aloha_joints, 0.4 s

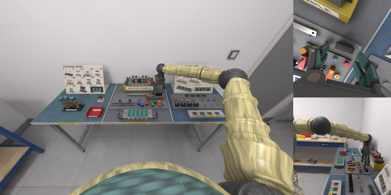R joints 96 40 72 79 -82 -77 39, 885 -270 77, 0 1 -100, -3 -100 -1, 79. Torso joints 686. Head -10 42. Camera 133 -15 683, 73 -12 -67, -17 -99 0
[1.681, 0.694, 1.252, 1.376, -1.429, -1.344, 0.684, 0.70, 0.686, -0.169, 0.733]

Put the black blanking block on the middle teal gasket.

[1.657, 0.683, 1.245, 1.343, -1.446, -1.316, 0.728, 0.70, 0.686, -0.169, 0.733]
